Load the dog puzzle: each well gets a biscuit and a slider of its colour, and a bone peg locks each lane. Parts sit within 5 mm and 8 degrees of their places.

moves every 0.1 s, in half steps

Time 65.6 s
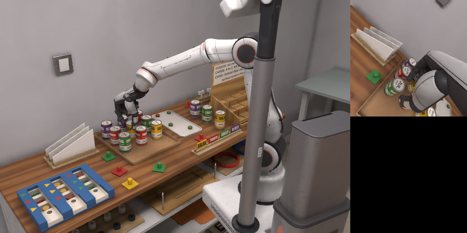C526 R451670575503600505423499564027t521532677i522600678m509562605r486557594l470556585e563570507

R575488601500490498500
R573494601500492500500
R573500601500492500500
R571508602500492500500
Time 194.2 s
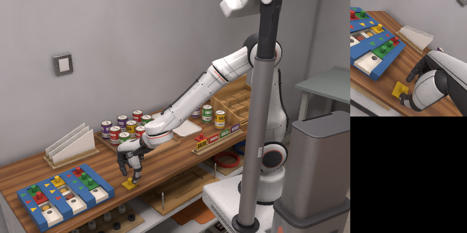C526 R458697512495600505429493570020t521537677i522596678m509562605r486557594l470555584e568569495

R502512502t500504500i500495500
R502508502t500504500i500495500
R502506502500502500500t500504500i500495500
Rt500504500i500495500
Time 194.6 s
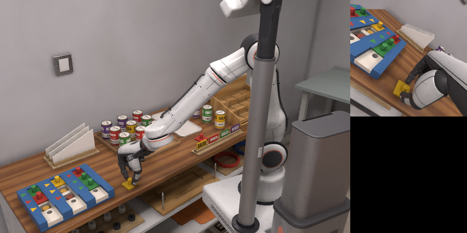C526 R458699512495600505429493570013t522542677i522591678m509562605r486557594l470555584e566569495

R500500500t500504500i500495500
Rt499504500i500495500
Rt499504500i500495500
Rt500504500i501494500
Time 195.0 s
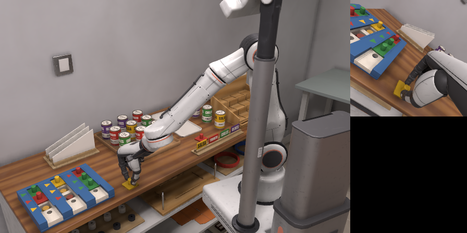C526 R458699512495600505430493571005t521546677i522585678m509562605r486557594l470555584e566569495

Rt500501500i500498500
Rt501504498i501495498m500500499r500500498l500500499
R502494500t501508497i501492497m500499495r500500496l500500497
R502488500t501511497i501491497r500500496l501501496
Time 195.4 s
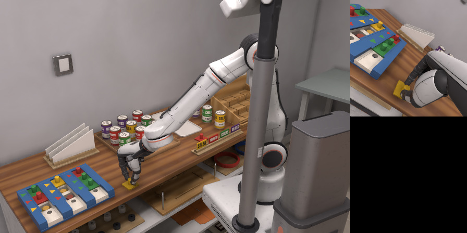C526 R458699512495600505430493571003t521547676i523582678m509562604r486557592l470555583e566569495

R502478500m500500495r500500496l501501496
R498470496m500500495r500500496l501501496
R489458483r500500496l501501497
R480454467i502491497m500500496r500501496l500501497
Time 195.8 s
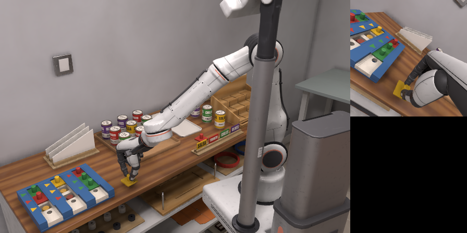C526 R457693510495600505430493571002t521548676i522582678m509562597r486557587l470557578e569568495

R460452443500502500500m500500496r500501496l500501497
R445460421
R436474408500504498500i501491497m500500496r499501496l500501497
R434484404
